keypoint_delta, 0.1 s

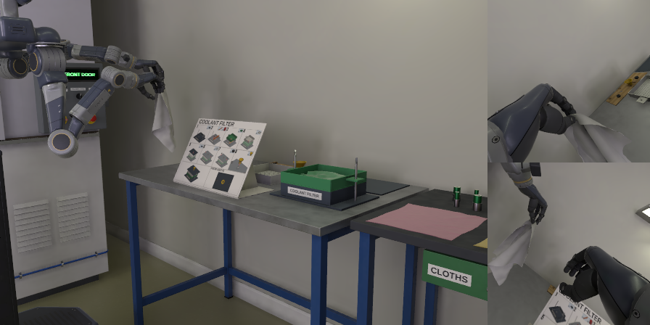R -367 34 1867, 38 71 60, 38 -71 60, 21, tips 15 29 124, 21 65 126, 4 65 126, -13 65 121, -27 68 109. L -397 -22 2157, 49 85 20, -78 53 -33, 0, tips 14 -39 124, 22 -51 126, 9 -54 127, -13 -47 122, -28 -49 109. Base. Camera 1270, 0 17 99, 100 1 0

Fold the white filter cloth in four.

R500500500498503498502497503t500499500i500501500m500500500r500500500l500499500 L500500500t508457474i497525487m496515491r500500500l500499500 B500500500
